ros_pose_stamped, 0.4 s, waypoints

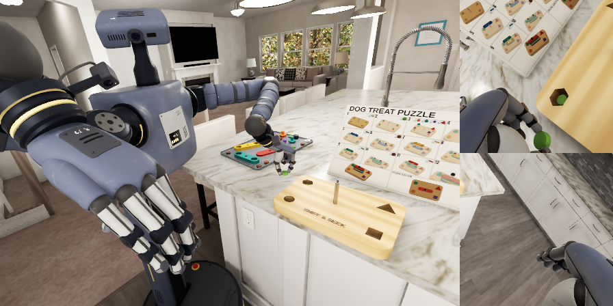R 366 -440 1233, 0 0 -100, 100 0 0, 96, tips 15 -12 123, 21 106 124, 4 106 125, -13 107 122, -28 104 102. L 449 158 998, -1 1 -100, -77 -64 0, 10, tips 15 -29 124, 15 -64 126, 7 -43 69, -9 -41 62, -21 -40 56. Base. Camera 540 -584 1409, -35 85 -40, 94 34 -9
right_pose: {position: {x: 0.3661, y: -0.4395, z: 1.2327}, orientation: {x: 0.707, y: 0.707, z: 0.000, w: 0.000}}
right_gripper: {position: 0.0960}
right_thumb: {thumb_x: 0.0149, thumb_y: -0.0120, thumb_z: 0.1231}
right_index: {index_x: 0.0211, index_y: 0.1056, index_z: 0.1242}
right_middle: {middle_x: 0.0039, middle_y: 0.1063, middle_z: 0.1253}
right_ring: {ring_x: -0.0125, ring_y: 0.1067, ring_z: 0.1216}
right_little: {little_x: -0.0282, little_y: 0.1043, little_z: 0.1022}
left_pose: {position: {x: 0.4490, y: 0.1577, z: 0.9980}, orientation: {x: -0.905, y: 0.425, z: 0.004, w: 0.003}}
left_gripper: {position: 0.0098}
left_thumb: {thumb_x: 0.0153, thumb_y: -0.0291, thumb_z: 0.1245}
left_index: {index_x: 0.0155, index_y: -0.0645, index_z: 0.1258}
left_middle: {middle_x: 0.0066, middle_y: -0.0433, middle_z: 0.0692}
left_ring: {ring_x: -0.0095, ring_y: -0.0411, ring_z: 0.0616}
left_little: {little_x: -0.0209, little_y: -0.0403, little_z: 0.0556}
base: {forward: 0.0000, left: 0.0000, turn_left: 0.000}

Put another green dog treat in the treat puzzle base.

right_pose: {position: {x: 0.3660, y: -0.4394, z: 1.2327}, orientation: {x: 0.707, y: 0.707, z: 0.000, w: 0.000}}
left_pose: {position: {x: 0.4731, y: 0.0724, z: 0.9876}, orientation: {x: -0.875, y: 0.485, z: 0.001, w: 0.000}}
left_gripper: {position: 0.0000}
left_thumb: {thumb_x: 0.0150, thumb_y: -0.0330, thumb_z: 0.1238}
left_index: {index_x: 0.0159, index_y: -0.0607, index_z: 0.1250}
left_middle: {middle_x: 0.0065, middle_y: -0.0433, middle_z: 0.0694}
left_ring: {ring_x: -0.0096, ring_y: -0.0403, ring_z: 0.0624}
left_little: {little_x: -0.0206, little_y: -0.0403, little_z: 0.0554}
base: {forward: -0.0001, left: 0.0000, turn_left: 0.000}
